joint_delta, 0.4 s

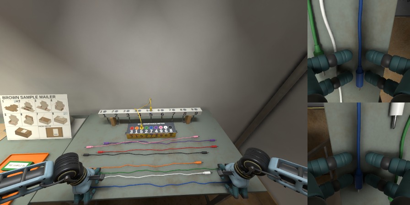R joints 96 96 -127 129 -110 65 -143, 299 -358 794, 0 4 -100, 100 -1 0, 16, tips 19 -16 109, 19 16 109, -19 17 109, -19 -16 109. L joints 71 82 -105 134 -115 66 -123, 302 274 794, 0 -4 -100, -100 0 0, 16, tips 19 16 109, 19 -16 109, -19 -16 109, -19 16 109. Torso joints 678. Base. Camera 140 -3 1394, 81 -3 -59, -3 -100 0

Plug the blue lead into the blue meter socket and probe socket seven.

R491488493489494482506491t500505500i500495500m500495500r500504500 L491491495489490489503491t500495501i500505501m500504500r500496500 B500500500
